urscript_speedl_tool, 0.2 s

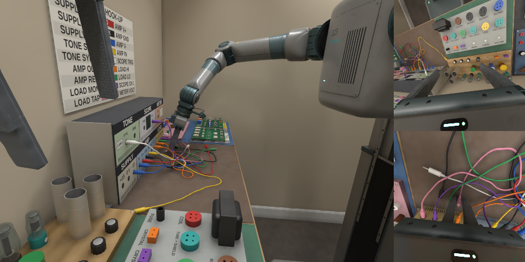R -107 350 897, -31 95 0, 0 0 -100, 20. L -135 53 237, 0 94 33, -16 33 -93, 128. Base. Camera 367, 1 28 96, 100 -3 0

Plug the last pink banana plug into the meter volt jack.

speedl(in_tool([-0.001, 0.003, 0.004, 0.00, 0.00, 0.00]), a=5) # right
rq_move(215) # right
speedl(in_tool([0.000, 0.000, 0.000, 0.00, 0.00, 0.00]), a=5) # left
rq_move(0) # left
set_base([0.000, 0.000, 0.00])
